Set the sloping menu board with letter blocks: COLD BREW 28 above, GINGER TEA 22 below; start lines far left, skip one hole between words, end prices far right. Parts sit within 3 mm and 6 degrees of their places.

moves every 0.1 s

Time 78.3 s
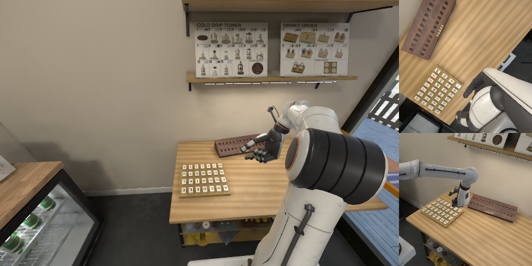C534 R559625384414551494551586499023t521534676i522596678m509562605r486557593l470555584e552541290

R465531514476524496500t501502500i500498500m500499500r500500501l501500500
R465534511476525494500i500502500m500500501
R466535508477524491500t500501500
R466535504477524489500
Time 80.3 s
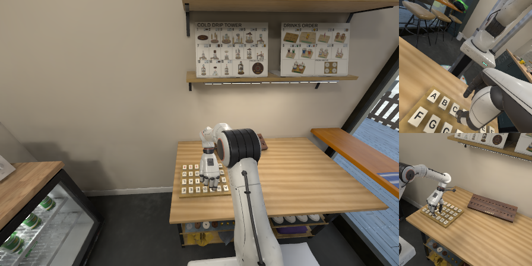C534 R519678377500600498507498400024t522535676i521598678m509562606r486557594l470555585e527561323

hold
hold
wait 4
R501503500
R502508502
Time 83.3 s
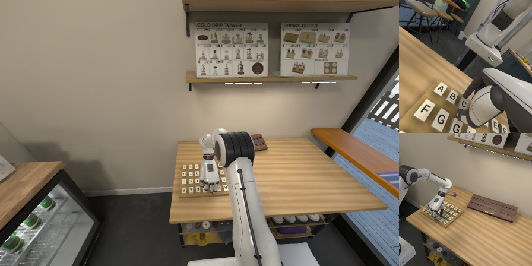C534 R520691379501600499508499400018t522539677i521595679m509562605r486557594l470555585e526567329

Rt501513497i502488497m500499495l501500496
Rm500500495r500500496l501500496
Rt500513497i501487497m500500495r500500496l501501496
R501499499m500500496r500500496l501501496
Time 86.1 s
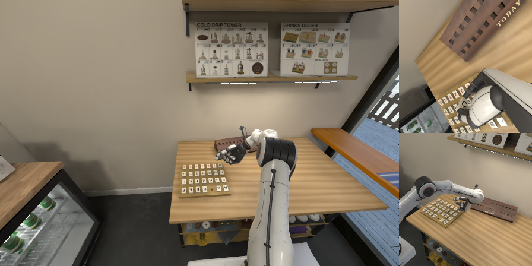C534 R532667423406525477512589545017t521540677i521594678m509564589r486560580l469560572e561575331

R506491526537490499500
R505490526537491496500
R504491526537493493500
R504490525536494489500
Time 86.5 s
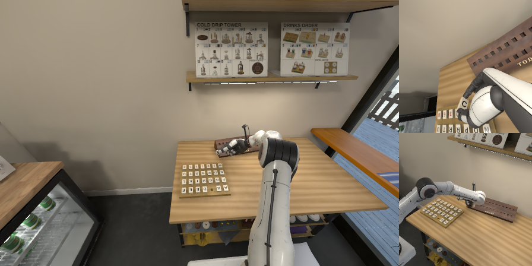C534 R535665436411542479504550586017t521540677i521594678m509564589r486560580l469560572e562575331

R505490524536495486500
R504490524534496483500
R503492524532498480500
R501491524530499477500
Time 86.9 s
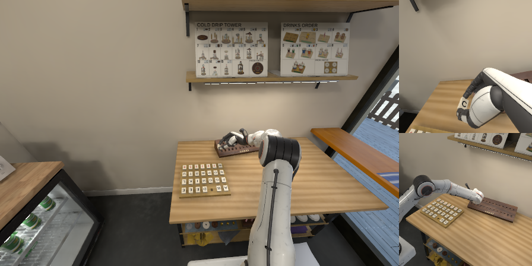C534 R538662448427568501501500600017t521540677i521594678m509564589r486560580l469560572e560571328

R501493523526499475500
R501494523523500473500
R500495524521501471500
R499498522517501472500
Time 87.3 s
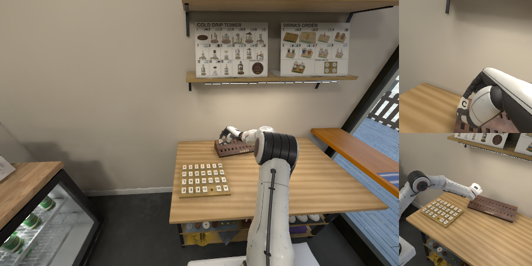C534 R542661461458586528491465593017t521540677i521594678m509564589r486560580l469560572e554566326

R498500520513501473500
R498506516509501479500
R498509511505501485500
R499511507502501492500
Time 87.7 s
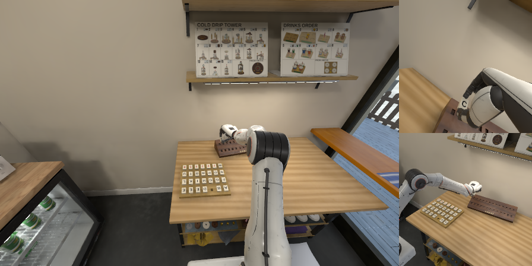C534 R543664469487590541479457588017t521540677i521594678m509564589r486560580l469560572e549566327

R497509505
R498506502
R499501499501500500500
hold
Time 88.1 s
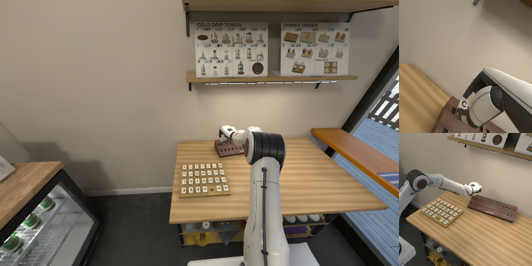C534 R543667470489590542478457588017t521540677i521594678m509564589r486560580l469560572e548567329

hold
hold
hold
R499499499
hold
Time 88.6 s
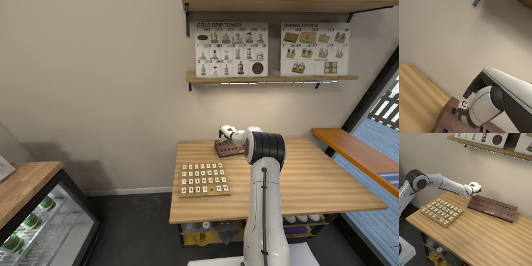C534 R543666470489590542478457587017t521540677i521594678m509564589r486560580l469560572e548567329

hold
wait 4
R499503499
R498508498
R498513499
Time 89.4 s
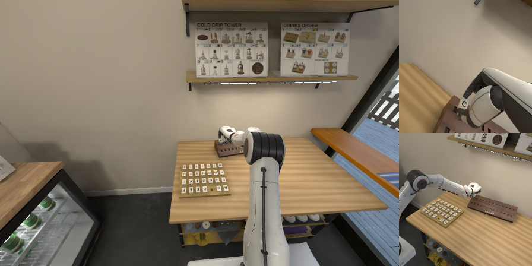C534 R542669470489590542478457588017t521540677i521594678m509564589r486560580l469560572e548568329

R498515501
R498514503
R498513504
R498510505
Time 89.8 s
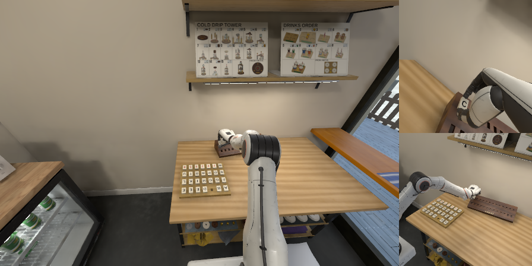C534 R541676472489590542478457588018t521540677i521594678m509564589r486560580l469560572e548572332

R499508504
R499505502
R499503501
hold
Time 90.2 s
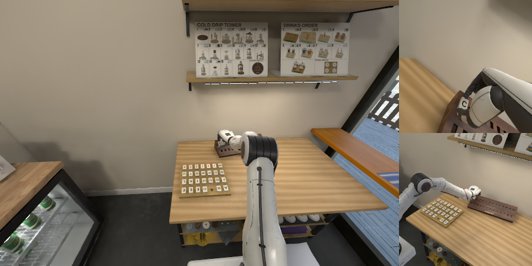C534 R541678473489590542478457588017t521540677i521594678m509564589r486560580l469560572e548575334

hold
R500499499
hold
R500499499500500499500t501510498i502490498
Rt500503499i500497499
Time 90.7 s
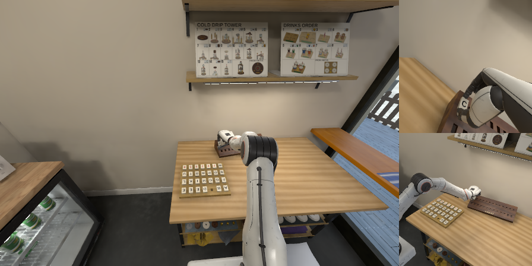C534 R541678473490590542478457588018t521540677i521594678m509564589r486560580l469560572e548575334

R500499499500500500500t500499500i500501500
Rt500499500i500501500
Rt500498500i500502500
Rt500498500i500502500
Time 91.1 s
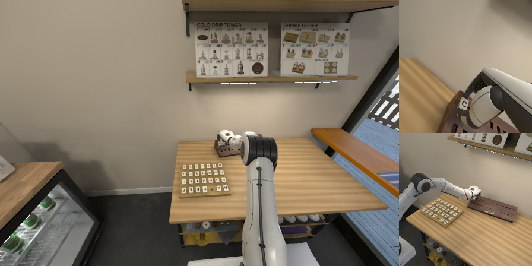C534 R541678473490590542478457588021t521538677i521596678m509564589r486560580l469560572e548575334

Rt500496500i500503500
Ri500502500
Rt500498500
hold
R500498499r501500500l499500500
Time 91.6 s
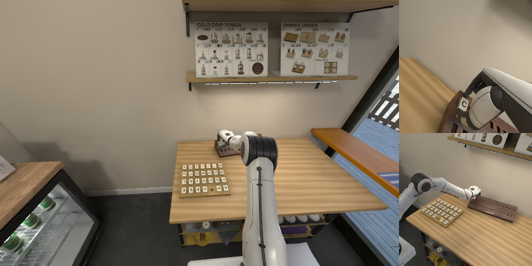C534 R541679473490590542478457588025t521535677i521599678m509564589r486560580l469560572e548575334

R501494497
R501489495m500499505r501499502l500498503
R500480492500500502500i500499500m500498510r500496505l501499505
R497474491499499505500m500497511r499498508l501499506
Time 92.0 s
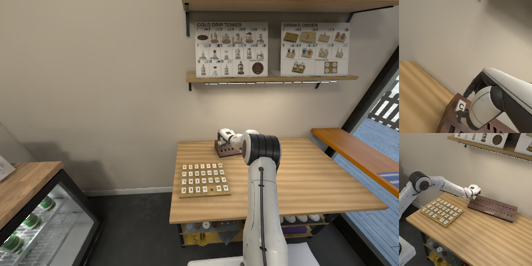C534 R541672471488590542479456588024t521535677i521599678m509562596r487557584l468558576e548571332

R489474491498497513500m499499508r499499506l502496505
R480481491495496522500m499501506r500500503l502497505
R475488488490494528500m500500503r500500503l501498504
R473490486486493530500m500500503r500500503
